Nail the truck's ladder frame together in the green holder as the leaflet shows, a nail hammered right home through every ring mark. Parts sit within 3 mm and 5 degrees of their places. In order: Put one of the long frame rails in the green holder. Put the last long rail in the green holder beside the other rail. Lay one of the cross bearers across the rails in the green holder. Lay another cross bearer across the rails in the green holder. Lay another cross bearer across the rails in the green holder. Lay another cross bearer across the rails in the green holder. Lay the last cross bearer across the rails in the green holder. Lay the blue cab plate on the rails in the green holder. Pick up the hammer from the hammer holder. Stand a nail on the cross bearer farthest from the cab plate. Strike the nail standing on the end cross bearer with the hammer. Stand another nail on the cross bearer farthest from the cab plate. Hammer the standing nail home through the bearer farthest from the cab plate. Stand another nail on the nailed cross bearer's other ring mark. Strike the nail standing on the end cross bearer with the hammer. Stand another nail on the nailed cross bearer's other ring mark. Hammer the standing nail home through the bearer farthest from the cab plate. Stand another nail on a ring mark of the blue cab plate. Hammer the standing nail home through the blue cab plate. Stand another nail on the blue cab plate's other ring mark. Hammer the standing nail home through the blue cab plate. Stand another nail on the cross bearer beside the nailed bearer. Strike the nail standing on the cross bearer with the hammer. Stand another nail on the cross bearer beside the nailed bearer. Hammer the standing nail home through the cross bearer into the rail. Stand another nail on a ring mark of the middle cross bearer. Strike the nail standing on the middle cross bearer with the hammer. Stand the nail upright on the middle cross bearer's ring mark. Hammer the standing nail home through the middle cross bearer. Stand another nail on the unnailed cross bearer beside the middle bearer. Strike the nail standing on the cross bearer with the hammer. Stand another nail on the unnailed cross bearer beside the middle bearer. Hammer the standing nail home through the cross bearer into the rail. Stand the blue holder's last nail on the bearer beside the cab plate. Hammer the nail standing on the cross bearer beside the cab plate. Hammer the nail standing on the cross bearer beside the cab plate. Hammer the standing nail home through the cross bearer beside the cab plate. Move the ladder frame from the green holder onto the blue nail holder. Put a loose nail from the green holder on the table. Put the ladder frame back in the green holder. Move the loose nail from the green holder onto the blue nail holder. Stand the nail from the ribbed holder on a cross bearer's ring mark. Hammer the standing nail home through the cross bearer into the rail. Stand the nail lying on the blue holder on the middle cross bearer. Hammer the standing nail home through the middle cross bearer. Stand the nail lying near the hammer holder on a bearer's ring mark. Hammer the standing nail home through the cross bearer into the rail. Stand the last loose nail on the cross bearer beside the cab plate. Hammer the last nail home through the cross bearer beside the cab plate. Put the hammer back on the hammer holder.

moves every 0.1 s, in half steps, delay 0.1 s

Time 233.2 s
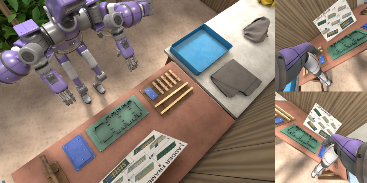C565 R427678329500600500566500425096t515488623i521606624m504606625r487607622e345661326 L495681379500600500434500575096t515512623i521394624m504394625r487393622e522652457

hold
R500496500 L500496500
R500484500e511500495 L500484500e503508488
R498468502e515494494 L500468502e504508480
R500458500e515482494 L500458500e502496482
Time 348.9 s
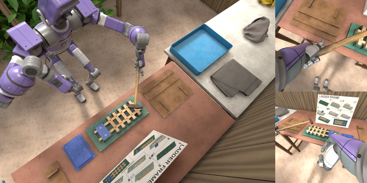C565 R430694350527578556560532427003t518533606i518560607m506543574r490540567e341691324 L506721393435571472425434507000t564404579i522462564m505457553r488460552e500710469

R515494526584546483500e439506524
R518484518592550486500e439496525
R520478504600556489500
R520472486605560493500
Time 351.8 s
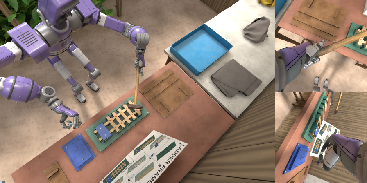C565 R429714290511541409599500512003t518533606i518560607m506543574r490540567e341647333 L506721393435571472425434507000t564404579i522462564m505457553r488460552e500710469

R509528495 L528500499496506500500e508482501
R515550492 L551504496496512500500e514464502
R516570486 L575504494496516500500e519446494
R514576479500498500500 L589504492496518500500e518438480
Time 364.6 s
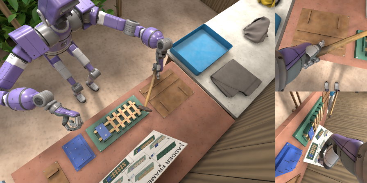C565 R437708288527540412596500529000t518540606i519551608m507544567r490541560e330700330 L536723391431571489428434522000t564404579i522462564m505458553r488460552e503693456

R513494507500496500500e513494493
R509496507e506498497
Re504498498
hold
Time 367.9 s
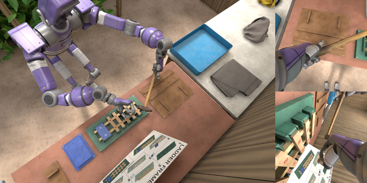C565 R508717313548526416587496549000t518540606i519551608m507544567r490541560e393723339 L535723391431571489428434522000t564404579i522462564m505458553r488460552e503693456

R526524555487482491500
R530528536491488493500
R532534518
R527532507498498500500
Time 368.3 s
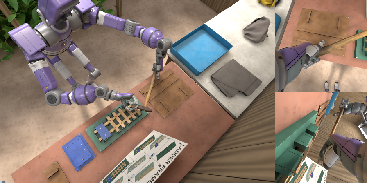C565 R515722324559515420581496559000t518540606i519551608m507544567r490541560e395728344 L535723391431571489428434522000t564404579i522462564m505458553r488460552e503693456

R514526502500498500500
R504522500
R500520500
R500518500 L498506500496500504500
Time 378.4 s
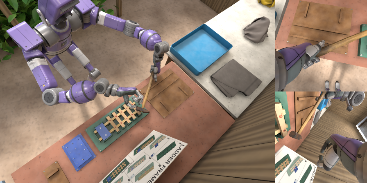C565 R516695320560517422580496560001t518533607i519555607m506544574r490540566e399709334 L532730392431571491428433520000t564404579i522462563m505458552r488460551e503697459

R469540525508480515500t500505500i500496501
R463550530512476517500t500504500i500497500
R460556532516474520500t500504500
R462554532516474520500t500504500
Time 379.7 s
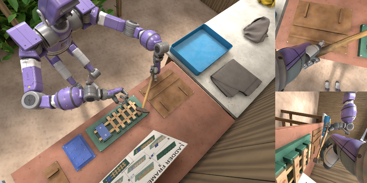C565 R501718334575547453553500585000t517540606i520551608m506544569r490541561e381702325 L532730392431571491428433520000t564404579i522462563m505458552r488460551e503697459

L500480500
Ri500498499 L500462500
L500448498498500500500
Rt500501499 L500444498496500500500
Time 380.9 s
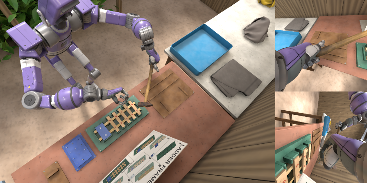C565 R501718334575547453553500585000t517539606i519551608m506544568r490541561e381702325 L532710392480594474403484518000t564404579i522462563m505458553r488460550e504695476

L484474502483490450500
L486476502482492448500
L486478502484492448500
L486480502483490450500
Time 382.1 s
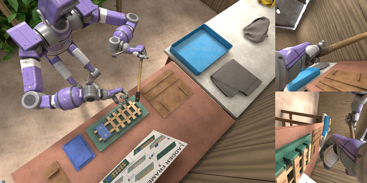C565 R501718334575547453553500585000t517539606i519551608m506544568r490541561e381702325 L528686390569553451433573484000t564405580i521464563m505459553r488460551e503700477

L497444494476500501500e504486484
L500698534565500495500e485546567
L508826555614500492500e475570586
L504794553603500493500r500499498e474562550
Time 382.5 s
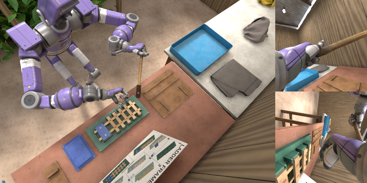C565 R501718334575547453553500585000t517539606i519551608m506544568r490541561e381702325 L528707394571562466435576503000t564404579i521464562m505459552r488460550e501704483

L498564514520500500500e493514511
L495344473439500507500e512470481
L495392473441500508500r499499498
L495540489471500505500r499499498
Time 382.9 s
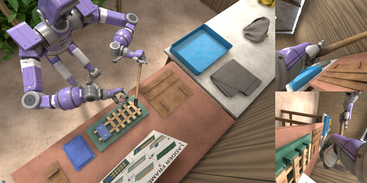C565 R500717334575547453553500585000t517539606i519551608m506544568r490541561e381702325 L528703392570558459434575494000t563402577i522463562m505459552r488460549e501705482

L502592500496500502500
L502532500
hold
hold
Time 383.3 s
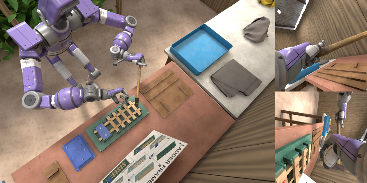C565 R501718334575547453553500585000t517539606i519551608m506544568r490541561e381702325 L528715392570558459434575494000t564404579i521464562m505459552r487459549e499710483

R513518506500498500500t500502499 L498500500
R527536511
R532544516
R529542513
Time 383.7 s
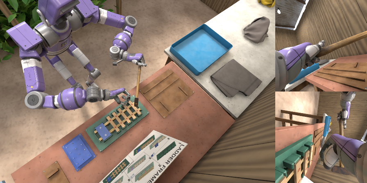C565 R505724336575547454552500585000t517539606i519551608m506544568r490541561e385705327 L528715392570558459434575494000t564404579i521464562m505459552r487459549e499710483

R517534508
R508528503
R502520502
R500516500
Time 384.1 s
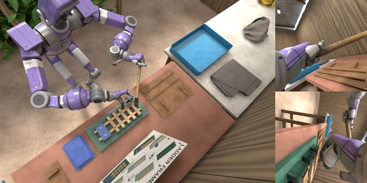C565 R508730337575547454552500585000t517539606i519551608m506544568r490541561e387708329 L528715392570558459434575494000t564404579i521464562m505459552r487459549e499710483

R500512500
R500512500
Rt501504499i501497499
R500508498t501504498i500496498m500500498r500500498
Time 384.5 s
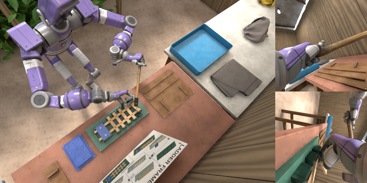C565 R508731337575547454552500585000t517540606i520551607m506544568r490541561e387709329 L528715392570558459434575494000t564404579i521464562m505459552r487459549e499710483

Rm500500497r500501498
Rr500501498
Ri501496499r500501498
R500510498m500501499
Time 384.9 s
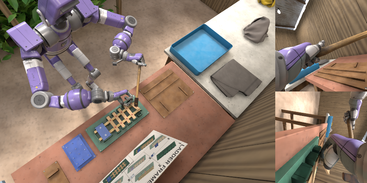C565 R508731337575547454552500585000t517540605i519551607m507544566r490542558e387709329 L528715392570558459434575494000t564404579i521464562m505459552r487459549e499710483

R500516498
hold
R500516496
hold
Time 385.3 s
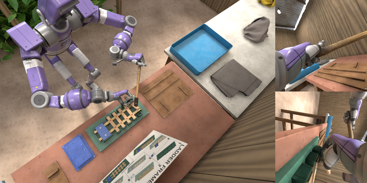C565 R508731337576546454552500585000t517540606i520550607m507545565r490543557e387709329 L528715392570558459434575494000t564404579i521464562m505459552r487459549e499710483

hold
L501362474446500512500e516468468
L500270460413500519500e523450434
L497436492473500511500t498499500r500499498e506484485
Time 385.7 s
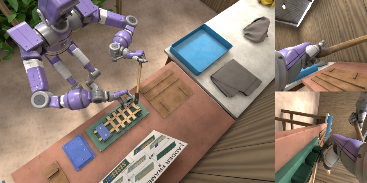C565 R508731337576546454552500585000t517540606i520550607m507545565r490543557e387709329 L528689387567546442430566472000t563403578i521464561m505459552r487459549e502704476

L502698532562498501500t501502502i501498498e483540546
R502516496500500502500 L508830553609500494500e470566553
L505788549599502493500e472560519
L499562512520502500500e491512505
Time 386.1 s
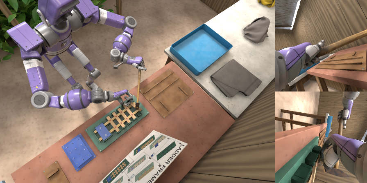C565 R508731337576546454552499585000t517540606i520550607m507545565r490543557e387709329 L528739396569568475432573510000t558397571i522462563m506460555r488462551e497715483

Ri500497499 L497326474443500508500r500496495e517460494
L501200450402498509500e531438459
Rt501504499 L497208449401500507500t499500501e526444430
L499438490480500502500t500500501e506488487
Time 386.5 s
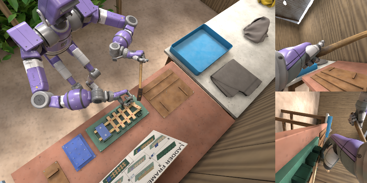C565 R508732338576547454552499585000t517540605i519550607m507545565r490543557e387709329 L527690388566547441429563470000t563403578i522463562m505459552r488459548e502705477

L503694530567500495500t501501501i500498497e483534546
L508830553614500492500e472562555
L504790551604502491500e472560519
L499564512522502498500e493514507
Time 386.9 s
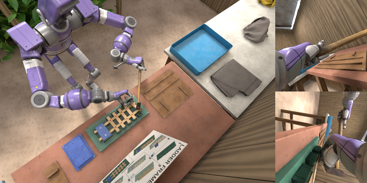C565 R508731337576546454552499585000t517540606i519551607m507545565r490543557e387709329 L528739396570568475433573511000t558396571i522462562m506460554r488462551e497715483

L499326474443500508500e517462494
L501202450404498510500e531438457
L496200447399500507500t499501502e528442431
L497440492477500504500t500501501e505488489
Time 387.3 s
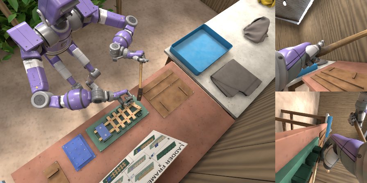C565 R508732338576547454552499585000t517540605i519551607m507545565r490543557e387709329 L527690387566546441429564470000t563403578i522463562m505459552r488459548e502705476

L504698533569500495500t501502501e483536548
L508830553615500493500e470564553
L504794551604502491500e472560519
L499554510518502498500e493510505
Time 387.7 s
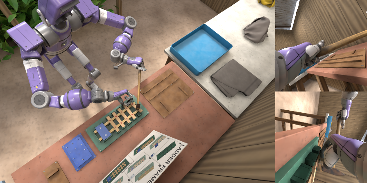C565 R508731337576546454552499585000t517540606i519551607m507545565r490543557e387709329 L528739396570567475433573511000t557397571i522462562m506460554r488462551e497715484

L497330474443500508500e517462492
L501202450404498510500e529440457
L497200449403500507500t499500502i501497496e528440433
L497446492484500502500t500500501e505488489
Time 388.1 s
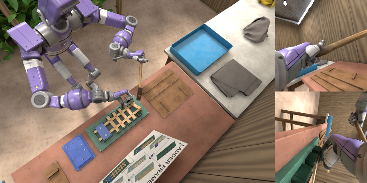C565 R508732338576546454552499585000t517541605i519551607m507545565r490543557e387709329 L527691388566547442429564471000t563403578i522463561m505459552r488459548e502705477

L505694531567500495500t501501502e483536544
L508824551614500492500e470564551
L503794551603500493500e472560519
L497562512520500500500e493512505
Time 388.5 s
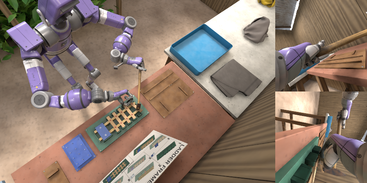C565 R508731338576546454552499585000t517540606i519551607m507545565r490543557e387709329 L528739396570568476433573511000t559396571i522461562m506460554r488462551e497715483

L498354480451500507500r499495495e516466500
L503340476455500505500t504507508e517464492
L499424488480500502500t499501502e509482493
L500492498t501502502
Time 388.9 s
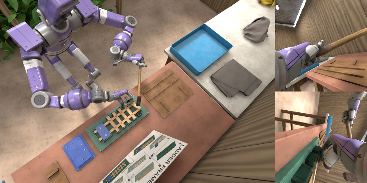C565 R508732338576546454552499585000t517541605i519551607m507545565r490543557e387709329 L528717393567562459430571493000t563403579i522463561m505459552r488459548e499710483

hold
hold
hold
hold
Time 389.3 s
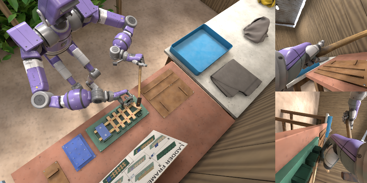C565 R508732338576547454552499585000t517541605i519551607m507545565r490543557e387709329 L528717393568562460431572493000t563403579i522463561m505459552r488459548e499710483

L500498496494500501500
hold
hold
L502500498
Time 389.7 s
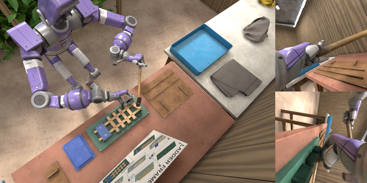C565 R508732338576547454552499585000t517541605i519551607m507545565r490543557e387709329 L528717392568561460431572493000t563403579i522463561m505459552r488459548e499710482

hold
R501512494
R500510496
R500506498 L500500498494500501500
R500504500
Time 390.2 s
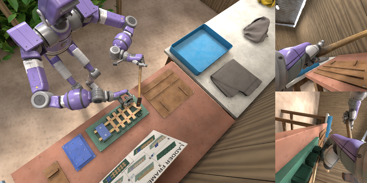C565 R508732338575547454552500585000t517540606i519551607m507545565r490543557e387709329 L528717392568561459431572492000t563403579i522463561m505459552r488459548e499710482

R500502500 L500500500
R500500500
R500498500
hold
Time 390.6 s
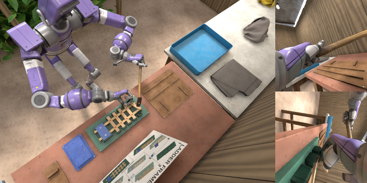C565 R508731338575547454552500585000t517540606i519551607m507545565r490543557e387709329 L528717392568561459430571492000t563403579i522463561m505459552r488459548e499710482

R500496500
hold
R498496500
R498498500
